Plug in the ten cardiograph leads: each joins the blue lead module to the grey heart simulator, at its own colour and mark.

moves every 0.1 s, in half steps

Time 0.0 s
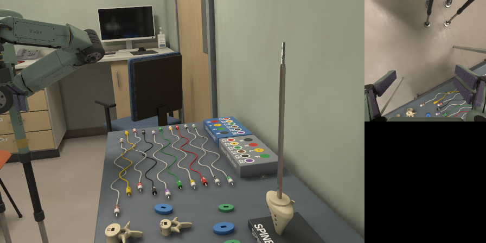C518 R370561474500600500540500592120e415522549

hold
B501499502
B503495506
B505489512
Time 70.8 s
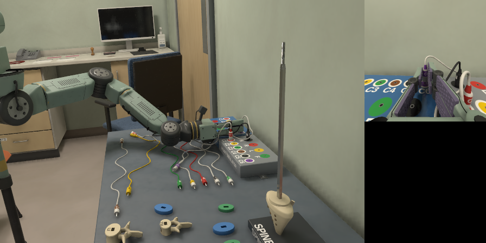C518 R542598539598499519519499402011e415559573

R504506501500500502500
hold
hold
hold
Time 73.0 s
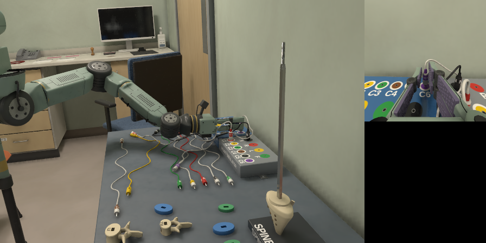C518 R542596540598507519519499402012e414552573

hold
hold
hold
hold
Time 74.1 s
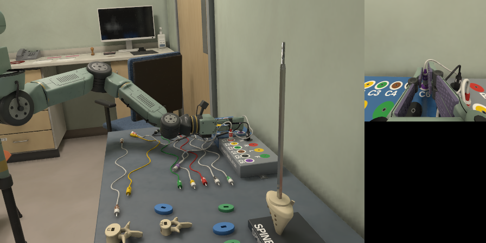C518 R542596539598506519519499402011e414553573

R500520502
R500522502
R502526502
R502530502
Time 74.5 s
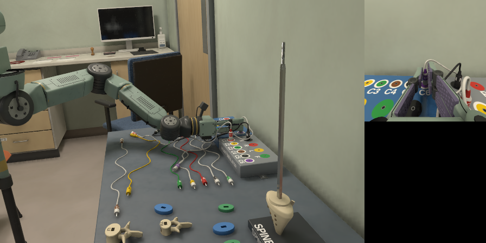C518 R542597539598505519519499402011e414555573

R502526502
R502532502
R502534502
R502506502500500502500
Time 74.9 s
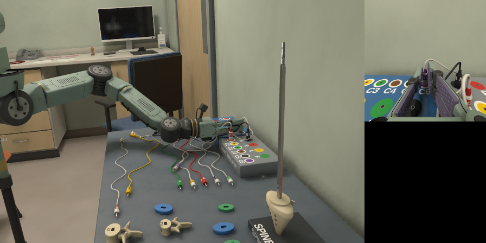C518 R542598539598503519519499402011e415557573

R502506502499500506500
hold
hold
hold
hold
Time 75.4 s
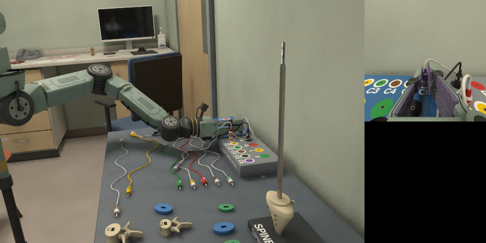C518 R542598539598505518519499402011e414555573

R500500500499498504500
R500496500
hold
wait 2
R498496502
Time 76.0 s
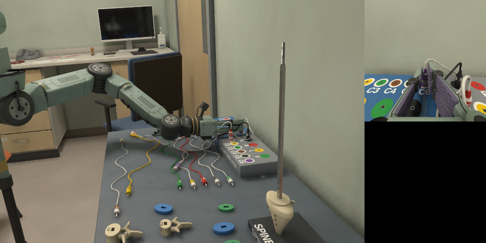C518 R542597539598507519519499402011e415554573

R498494502
R498492502
hold
hold
hold
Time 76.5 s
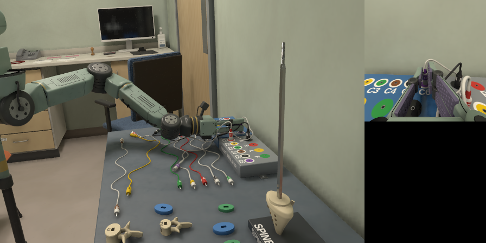C518 R542597539598508519519498402011e414554573

R498496502502500498510
R498496502502500498508
R500500500500500500500
hold
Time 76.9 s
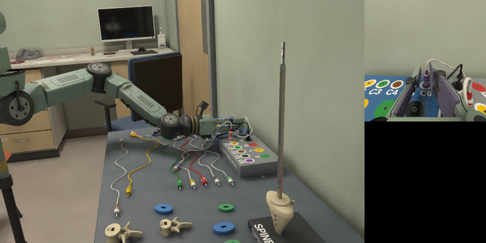C518 R542597540598507519519499402019e414554574

R497502496
R485498497
R473496495498498502500
R476486495489492506500
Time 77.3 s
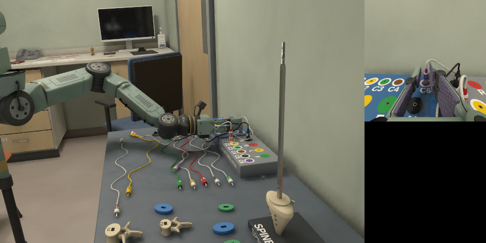C518 R539596539598508520520498402019e412553575

R486478493478484511500
R491476494470480514500
R491476494470480514500
R490476492472480514500
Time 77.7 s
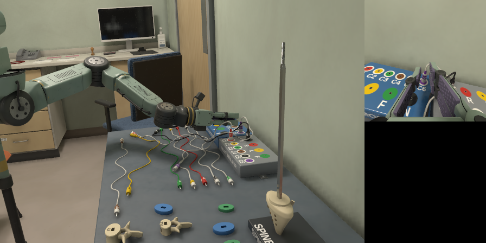C518 R536591538593521529533482407019e413547573

R492474491472480514500
R490476490470480514500e509468486
R488476490471480516500
R487476486473480516500
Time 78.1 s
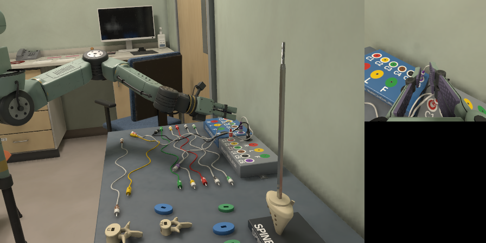C518 R534586536585538536549467419019e415540571

R487476484473480516500
R482476479473480516500
R479476476473480516500
R478476470473480518500
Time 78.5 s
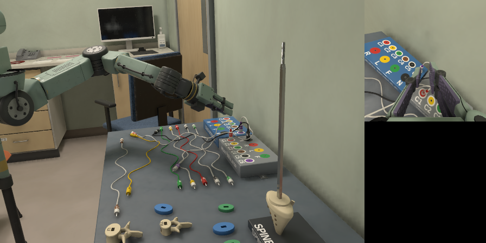C518 R530580531574555538564459435019e417536567

R472478463473480518500
R466480452473482520500
R462486442474484522500
R460494433474484522500e525492473
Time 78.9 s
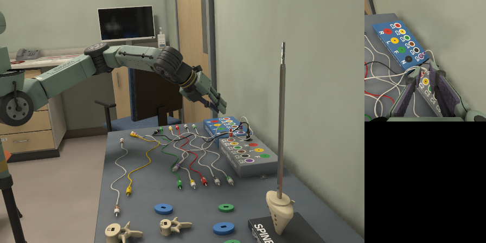C518 R523576521560573534578458454019e421534563

R456502423474484522500e529496470
R455508417473482520500e532502467
R456516415473482520500e534510467
R461524416476482521500e534516467
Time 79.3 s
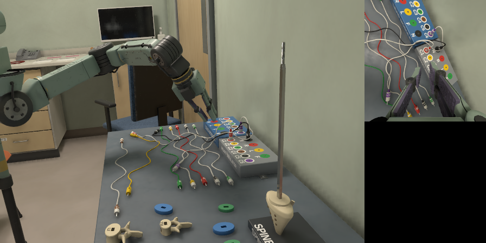C518 R513578503544587525589463472019e427534557

R461530416474482522500e534522467
R462538412473480520500e534528467
R465544417475480519500e533532469
R467550417475480519500e532536467
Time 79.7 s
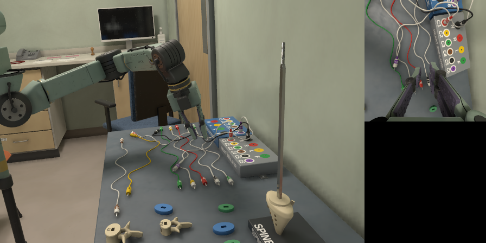C518 R504585485527596512596474492019e435540549

R470554420478480521500
R474558430480480520500
R481558445481482518500
R489554464483484516500
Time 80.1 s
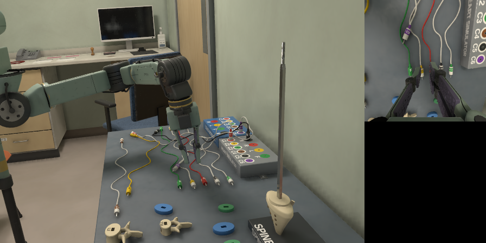C518 R499598469511599500599489510019e441550543

R496544480486486513500e505534497
R498524492491492508500e502516500
hold
R500500500
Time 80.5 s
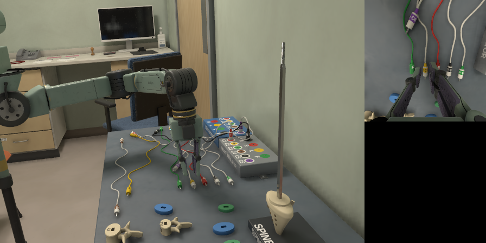C518 R498604467505600494598496517019e441555543

hold
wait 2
R500502500
hold
R500502500
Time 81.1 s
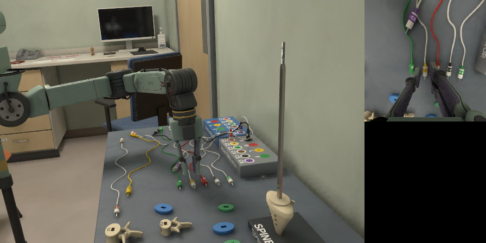C518 R498604467505600494598496517019e441555543

hold
hold
R502514498499500504500
R504526497500500508500
R504532497499500506500
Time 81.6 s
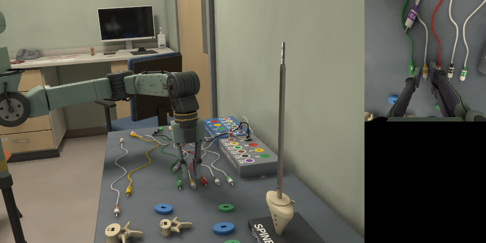C518 R498607466502600493599499517019e442557541

R502526500
R500518500
R500510500
R500506500
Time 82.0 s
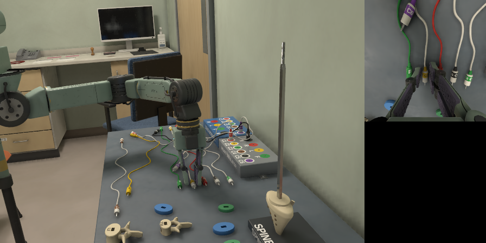C518 R499611466501600493599500517019e442559541

R500504500500500500481
hold
hold
hold
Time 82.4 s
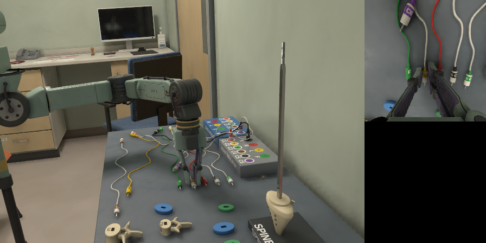C518 R499611466502600493599499517012e442559541

hold
hold
hold
hold
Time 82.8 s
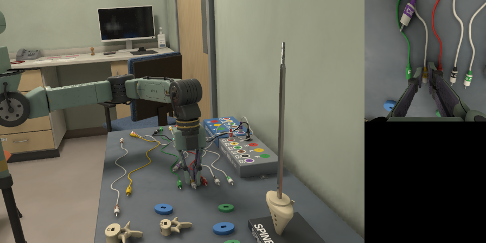C518 R499611466502600493599499517011e442559541

hold
hold
R499480504507508493500
R502456512516516487500e500456498
R509432523521520482500e494436501
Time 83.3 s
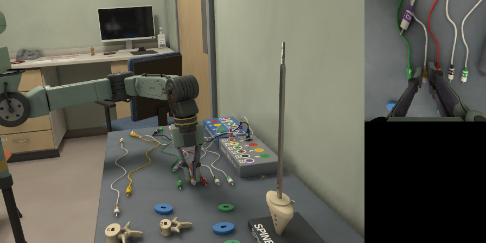C518 R499607467507600498599494511011e442555541

R513424536522522479500e489436506
R520424549522522479500e484444513
R530424557522520479500e481444516
R535436562523518481500e479452516
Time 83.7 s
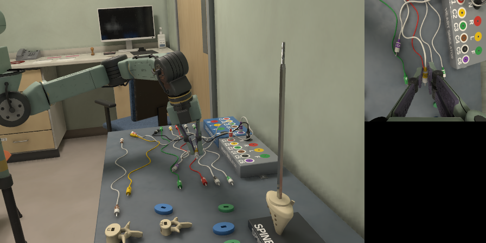C518 R503590477523596512597478493011e439542544

R542446565524520479500e477458519
R544456565526520478500
R543466561526518478500
R542478555525518481500
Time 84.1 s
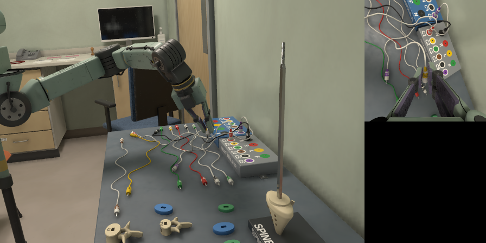C518 R513580492541588525590466473011e434534548

R538486549525518481500
R535494544527518480500
R532500536527518480500
R529504533527518480500e486488511
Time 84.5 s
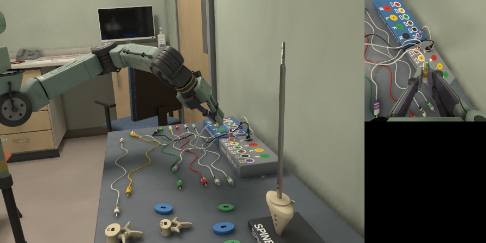C518 R521578501556575535580461454011e431532551

R526508529529518482500
R524510526527518482500
R521512522527518482500e493516518
R518512519527518482500e496530521
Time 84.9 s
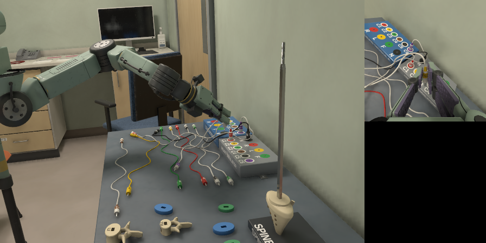C518 R526580507571558540567463436011e429532554

R516514517527520482500e493522518
R513516516527520482500
R511514512527520482500
R510514510527520482500
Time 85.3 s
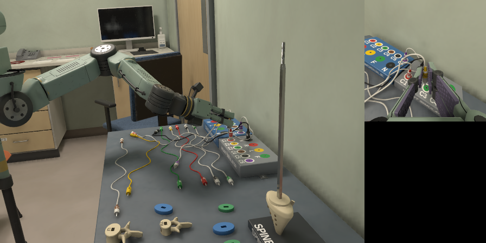C518 R529584510583540539552470420011e427535557

R510516510525522483500
R508518509524522485500
R506518509525522485500
R505518507525524485500
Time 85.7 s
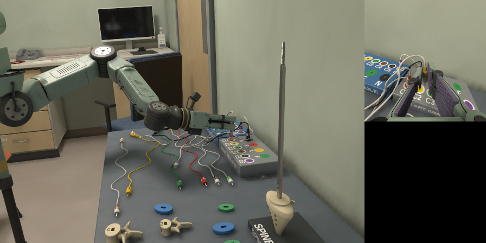C518 R531587512593522530534482408011e425538560

R505516505526524487500
R503516504526524487500
R501516504524522487500
R501512504515514491500
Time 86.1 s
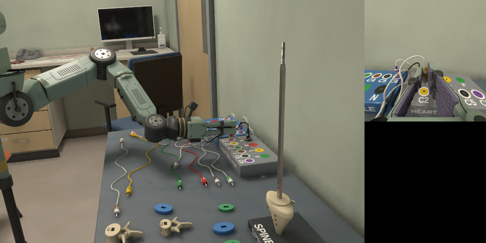C518 R532591513598508516517497401011e423540564

hold
hold
hold
hold
R500504498
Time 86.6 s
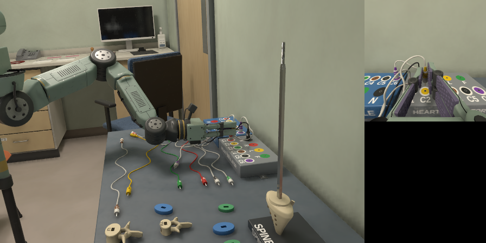C518 R532591514599506514514499401011e422541564

R500508498
R500510498
R500512500e504500497
R500512500
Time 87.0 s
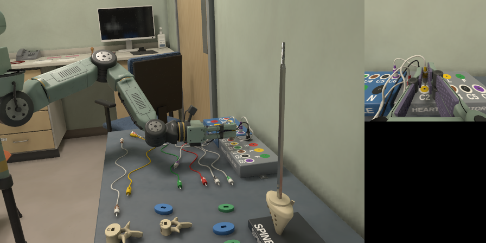C518 R532593513599506514514499401011e423542564

R500512500
R500512500
R500512500
R500510500
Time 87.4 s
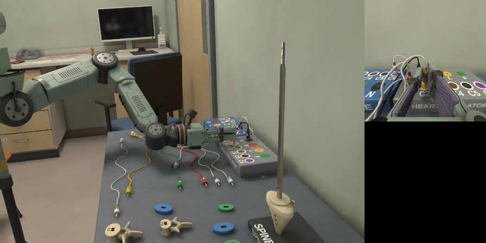C518 R532596513599505515515499401011e424543564

R500512500
R500516500
R500518500
R500518500
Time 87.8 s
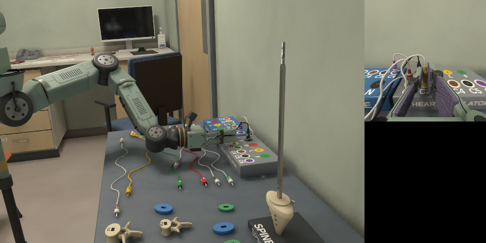C518 R532597513599505514514499401011e424545564

R500520500
R500524500
R500526500
R500526500
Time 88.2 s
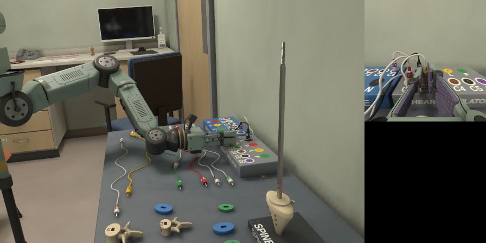C518 R532599513599504514514499401011e425547564

R500528500
hold
R502504500500500502500
R502504500499500504500
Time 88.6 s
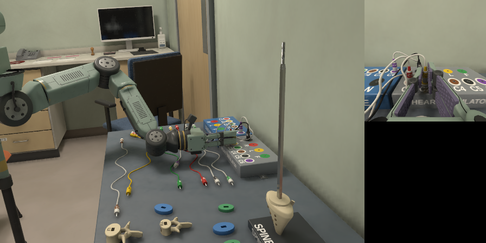C518 R532599513599502514515499401011e425548564

hold
hold
hold
hold
R500500500499502504500
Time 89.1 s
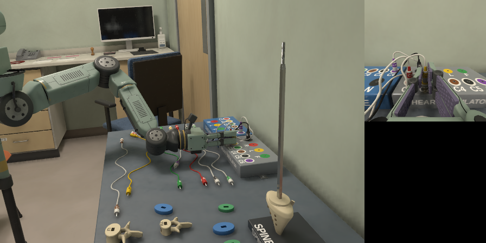C518 R532599513599503515515499401011e425547564

R500496500
R498496498
R498496498
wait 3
R500498500500500500510
R500498500500500500508
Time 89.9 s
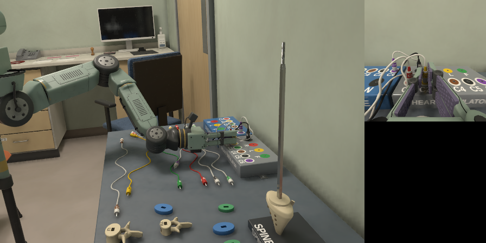C518 R532599513599506514514499401011e424546564

hold
hold
hold
hold
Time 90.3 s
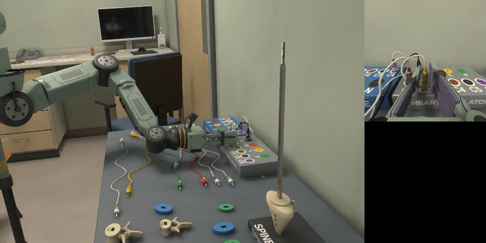C518 R532598513599505514514499401019e424546564

R496502499
R483500497
R473496497500502500500
R480486500500514502500
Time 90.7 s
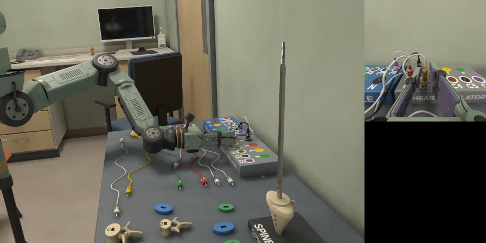C518 R529598513599506513513499401019e423545565

R488480502503528504500
R493478505504536507500
R491480506502536510500e436472539
R491478506504534509500e435490542
